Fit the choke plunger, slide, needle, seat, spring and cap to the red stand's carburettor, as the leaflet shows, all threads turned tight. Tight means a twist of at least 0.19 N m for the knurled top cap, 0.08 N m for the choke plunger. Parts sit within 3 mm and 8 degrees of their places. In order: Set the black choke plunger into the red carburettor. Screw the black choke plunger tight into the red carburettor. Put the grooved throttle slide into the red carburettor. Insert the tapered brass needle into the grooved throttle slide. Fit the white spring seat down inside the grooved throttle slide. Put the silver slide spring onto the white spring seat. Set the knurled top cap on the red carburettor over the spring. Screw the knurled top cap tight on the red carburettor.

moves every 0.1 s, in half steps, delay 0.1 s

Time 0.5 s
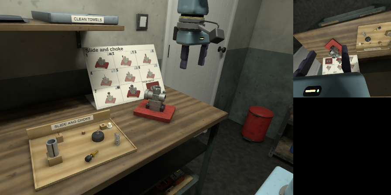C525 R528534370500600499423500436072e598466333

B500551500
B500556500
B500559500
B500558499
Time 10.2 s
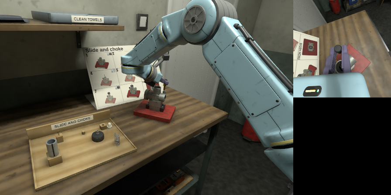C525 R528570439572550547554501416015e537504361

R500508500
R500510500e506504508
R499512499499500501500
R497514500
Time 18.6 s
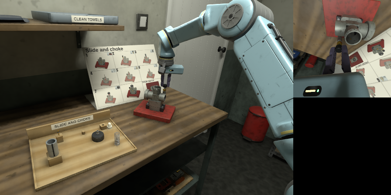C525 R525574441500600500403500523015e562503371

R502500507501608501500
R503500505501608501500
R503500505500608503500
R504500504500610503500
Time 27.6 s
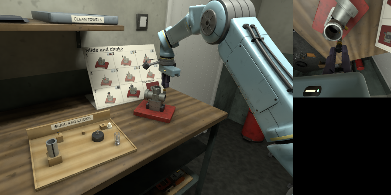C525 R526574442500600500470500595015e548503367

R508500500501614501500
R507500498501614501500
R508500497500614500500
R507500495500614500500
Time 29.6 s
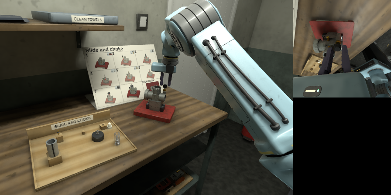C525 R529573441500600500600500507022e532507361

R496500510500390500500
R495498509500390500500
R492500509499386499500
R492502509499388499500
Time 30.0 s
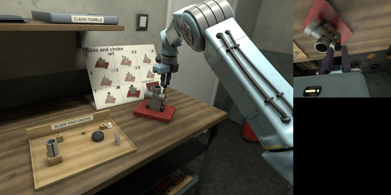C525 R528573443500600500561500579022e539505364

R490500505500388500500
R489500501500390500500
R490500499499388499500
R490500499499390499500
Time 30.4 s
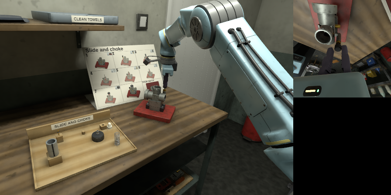C525 R526573443500600500482500598022e544504366

R490500496499390499500
R490500493500388500500
R492500491500388500500
R495500490499388499500
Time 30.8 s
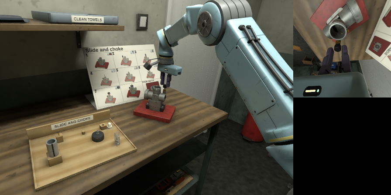C525 R524573442500600500415500553022e549502367

R498500490499390499500
R498502490500388500500
R499500489500390500500
R502500489500390500500
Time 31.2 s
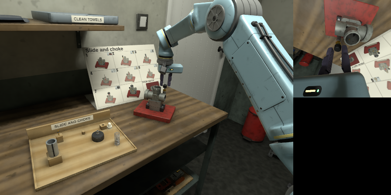C525 R523573440500600500404500472022e554501367

R507500490500390500500
R508500491500388500500
R508500494501390499500
R508500497501394499500
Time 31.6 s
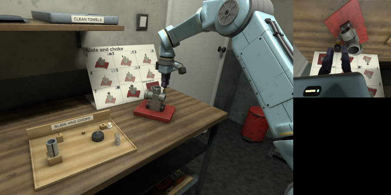C525 R525573438500600500455500410022e560499368

R510500498499394499500e533502511
R511500499499394499500e535504512
R511500502500396500500
R510500504500394500500
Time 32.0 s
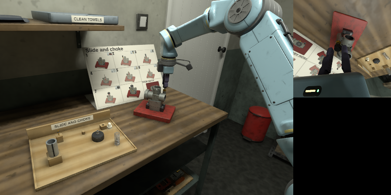C525 R527573438500600500533500405022e567500370

R509502505500394500500
R507500507500396500500
R506500508499404499500
R503500508499414499500
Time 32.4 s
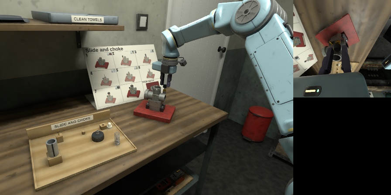C525 R529573439500600500589500454022e571502372

R502504507500428500500
R499504504500450500500
R497504503500470500478
R496502502
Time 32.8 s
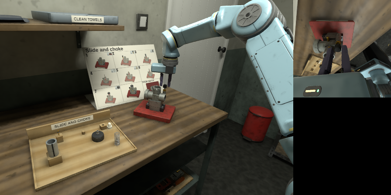C525 R529574440500600500600500493020e573504374

hold
R500500500
hold
hold
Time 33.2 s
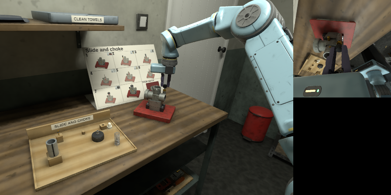C525 R528574440500600500600500494015e573504374

hold
hold
R501500499500528500500
R500500497500558500500
R500500494500582500500
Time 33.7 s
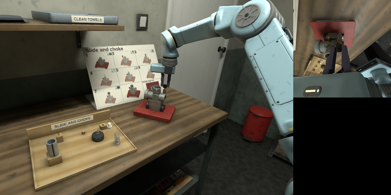C525 R528574440500600500596500473015e572503373

R498500493500594500500
R497500495500602500500e487492491
R497500495500606500500
R496500496500606500500
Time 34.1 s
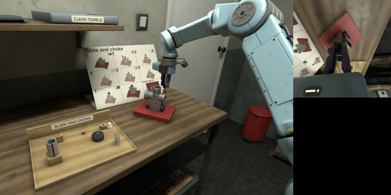C525 R527574439500600500553500415015e568501371

R496500496500606500500
R494500497500606500500
R494500497500608500500
R493500499500610500500
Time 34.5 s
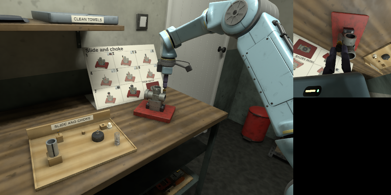C525 R526574439499600500477500403015e563500369

R494500500500610500500
R495500503500610500500
R495500503500614500500
R496500504499612499500
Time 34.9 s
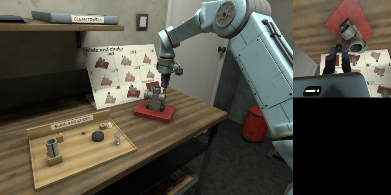C525 R525574440499600500412500452015e557500368

R496500504499612499500
R497500506500612500500
R500500506500612500500
R500500506500610500500
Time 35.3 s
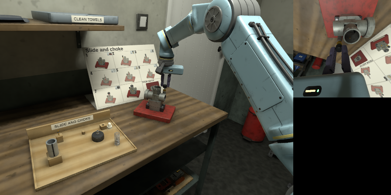C525 R525574441500600500406500534015e550502367

R503500505500610500500
R503500505500612500500
R504500504501612501500e483506495
R506500503501612501500
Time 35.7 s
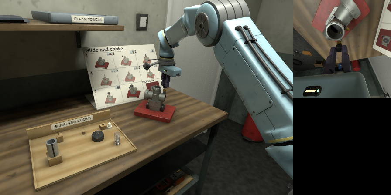C525 R526574442500600500462500592015e545504366

R507500501501612501500
R506500500501612501500
R507500498501610501500
R505500497501604501500
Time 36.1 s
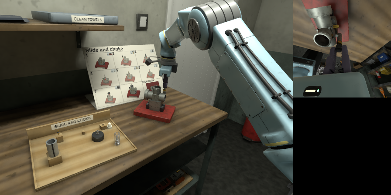C525 R527574442500600499543501590015e540505364

R505500497501592501500
R503498497501576499500
R503498497501564499500
R503498497501552501500
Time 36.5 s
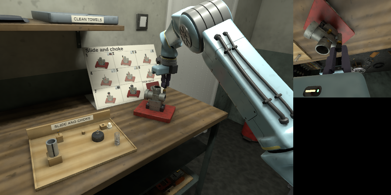C525 R528574441500600499587501550015e535506362

R501498499501540499500
R501498499501526499500
hold
R501498501500504500500
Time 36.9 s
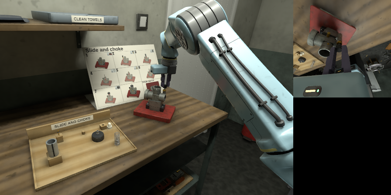C525 R528574441500600500595500532015e534507362

hold
hold
R501498501501500499510
R501498501501500499508
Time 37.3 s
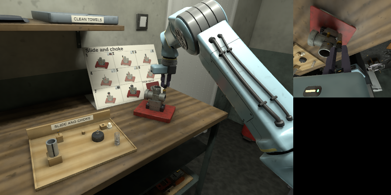C525 R528574441500600499595500531018e534507362

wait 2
R499500499
R500496500
R501494499
hold
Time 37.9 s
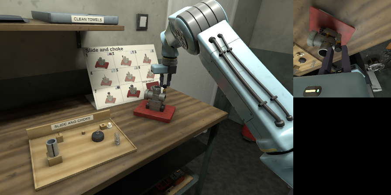C525 R529573441500600500595500531023e534507361

R500498500
hold
hold
R492490491
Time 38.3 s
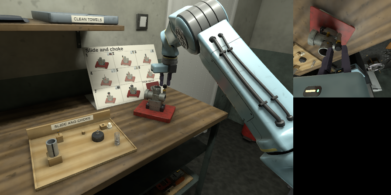C525 R529573441500600500595500531023e534507362

R479480478500498500514
R455478457500494500500
R437486438500490500500
R422494425500486500500
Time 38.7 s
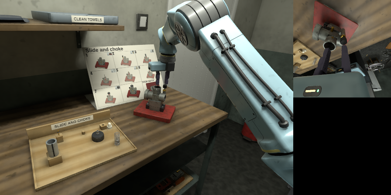C525 R522570435500600500594500534037e530502354

R416498420500482500500
R415502418500478500500
R415504415500476500500
R415506415499474501500
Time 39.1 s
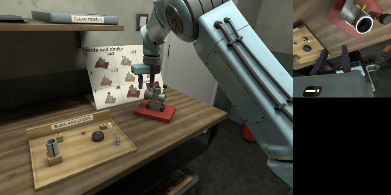C525 R504569417500600500588500547037e523496339

R413508417499472501500e482482449
R413506417500470500500e482486451
R413508417500470500500e479492452
R415510418500470500500e478500456
